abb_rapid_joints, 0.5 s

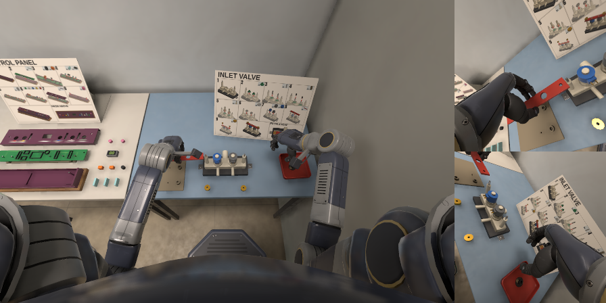R joints 20 2 -5 100 29 -78 -50, 435 -202 172, 0 1 -100, 81 59 0, 47, tips 15 15 125, 24 78 126, 7 78 125, -10 40 66, -22 39 59. L joints -56 -10 44 104 -5 -63 18, 433 182 151, -2 2 -100, -100 -6 1, 22, tips 16 -26 124, 24 -63 125, 6 -63 124, -10 -43 56, -22 -42 51. Torso joints 775. Base. Head 0 62. Camera 97 0 817, 47 0 -88, 0 -100 0
T_ROB_R: MoveAbsJ [20.0,1.9,-5.3,100.5,28.8,-78.3,-50.3], vmax, fine, tool0;
T_ROB_R: g_MoveTo 47.4;
T_ROB_R: Set_thumb [14.9,15.4,124.5];
T_ROB_R: Set_index [24.1,77.7,125.6];
T_ROB_R: Set_middle [6.6,77.9,125.4];
T_ROB_R: Set_ring [-9.8,40.2,66.0];
T_ROB_R: Set_little [-21.6,39.4,59.4];
T_ROB_L: MoveAbsJ [-55.7,-9.5,44.0,104.3,-5.2,-62.9,18.5], vmax, fine, tool0;
T_ROB_L: g_MoveTo 22.4;
T_ROB_L: Set_thumb [15.6,-25.6,124.4];
T_ROB_L: Set_index [24.2,-63.1,125.2];
T_ROB_L: Set_middle [5.8,-62.9,124.4];
T_ROB_L: Set_ring [-9.9,-43.1,55.7];
T_ROB_L: Set_little [-21.9,-41.8,50.7];
Set_torso [775.2];
Set_base [0.0,0.0,0.0];
Set_head [0.0,61.9];

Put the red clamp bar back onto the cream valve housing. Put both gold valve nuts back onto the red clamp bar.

T_ROB_R: MoveAbsJ [19.9,1.9,-5.4,100.7,28.5,-78.1,-49.7], vmax, fine, tool0;
T_ROB_R: g_MoveTo 47.5;
T_ROB_R: Set_thumb [15.0,15.3,124.5];
T_ROB_R: Set_index [24.0,77.0,125.8];
T_ROB_R: Set_middle [6.6,78.6,125.4];
T_ROB_R: Set_ring [-9.8,40.2,65.5];
T_ROB_R: Set_little [-21.4,39.4,59.5];
T_ROB_L: MoveAbsJ [-56.8,-7.1,41.5,103.1,-8.2,-63.9,21.3], vmax, fine, tool0;
T_ROB_L: g_MoveTo 7.6;
T_ROB_L: Set_thumb [18.1,-50.6,116.3];
T_ROB_L: Set_index [22.5,-52.5,121.9];
T_ROB_L: Set_middle [5.0,-51.1,119.6];
T_ROB_L: Set_ring [-10.0,-42.5,56.0];
T_ROB_L: Set_little [-21.5,-41.8,50.7];
Set_base [-0.1,0.2,0.0];
Set_head [-0.2,61.9];
